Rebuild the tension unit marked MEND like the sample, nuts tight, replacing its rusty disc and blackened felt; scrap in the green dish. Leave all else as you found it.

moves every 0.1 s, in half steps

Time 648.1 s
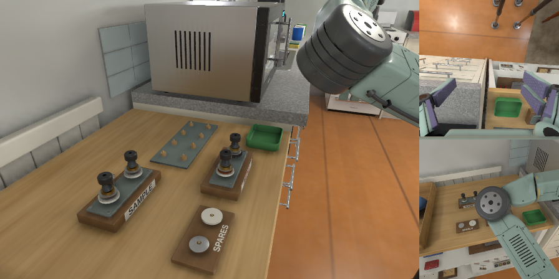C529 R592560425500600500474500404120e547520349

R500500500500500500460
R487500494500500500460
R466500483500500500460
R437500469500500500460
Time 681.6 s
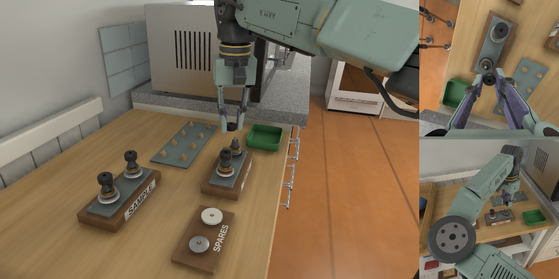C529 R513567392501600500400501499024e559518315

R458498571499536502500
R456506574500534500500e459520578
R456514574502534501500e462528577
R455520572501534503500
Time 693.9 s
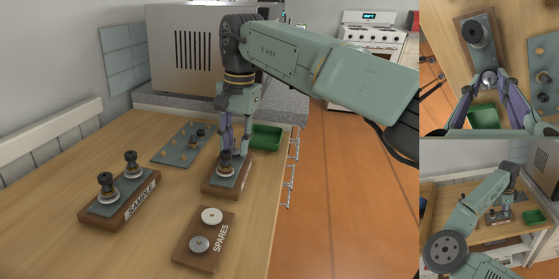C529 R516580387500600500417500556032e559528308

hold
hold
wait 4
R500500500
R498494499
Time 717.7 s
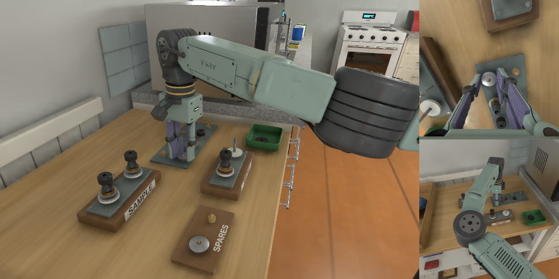C529 R485587392500600500417500555031e548533327

hold
hold
hold
hold
R502472501
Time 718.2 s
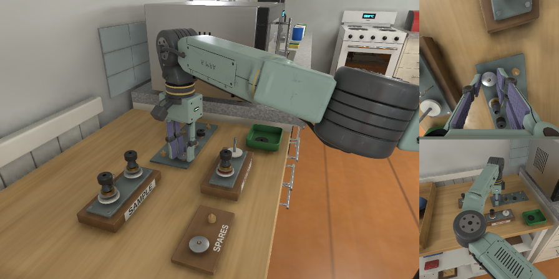C529 R485587392500600500417500555030e548533327

R504444500
R521426499
R542430492
R569440488
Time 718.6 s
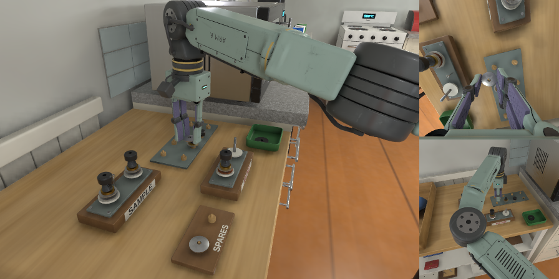C529 R491573391500600500417500555030e550527325

R591448483
R601464481
R601478481
R581498485
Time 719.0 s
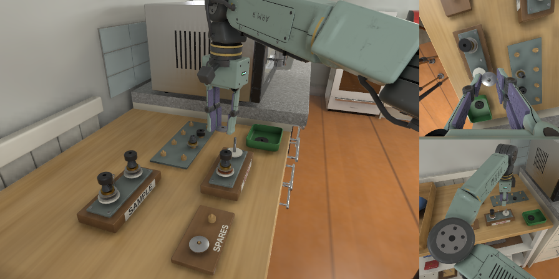C529 R509567388499600500417499555030e559520313

R555512492
R526514497
R509506500
hold
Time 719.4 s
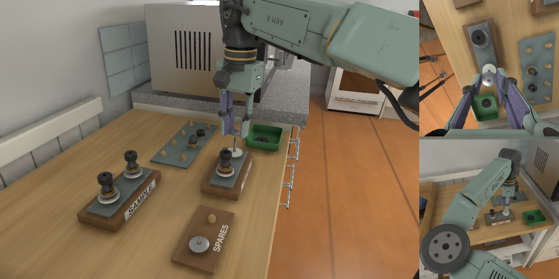C529 R516568387500600500417500555030e561520309

hold
R500508500
R500516500
R498520499e495514497
R498522499e496514496
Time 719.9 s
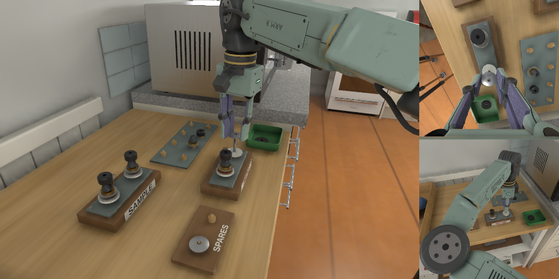C529 R516571387500600500417500555030e561521309

R500528500e496516496
R500532500
R500524500
hold
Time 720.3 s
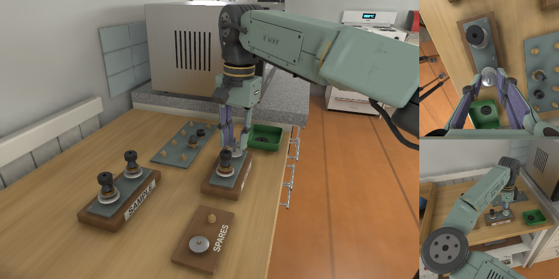C529 R516576387500600500417500555030e560524308

hold
hold
R500512500
R500522500
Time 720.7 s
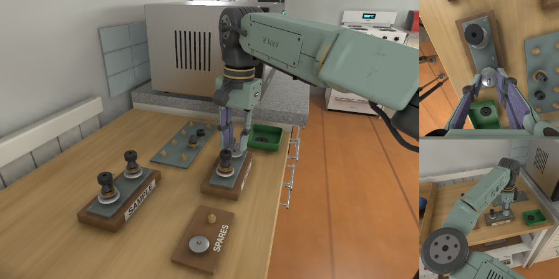C529 R516578387500600500417500555030e560524308

R500522500
hold
R500502500
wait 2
R500502500500500500510
